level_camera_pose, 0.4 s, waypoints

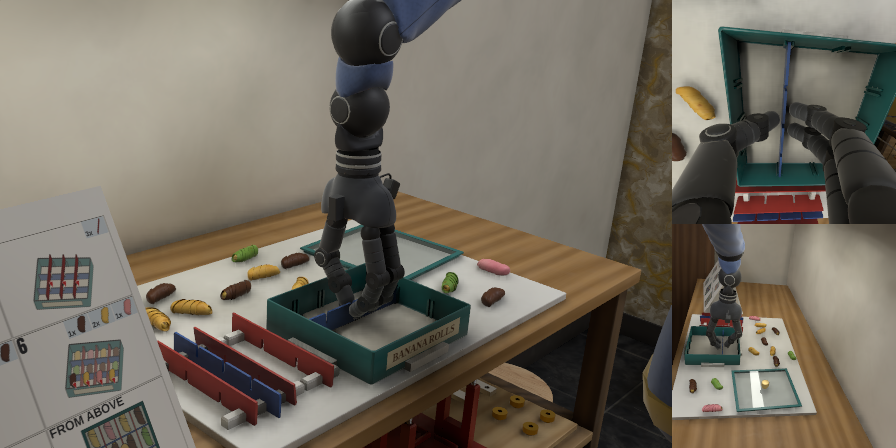R 53 482 1036, 4 100 -5, 73 -6 -69, 11, tips 0 -17 176, 15 16 178, -15 16 178. Base. Camera 533, 2 34 94, 100 -5 0
R513621509504600495573494431011t500500500i500500500m500500500 B500500500

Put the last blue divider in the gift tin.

R513616509504600495573494431011
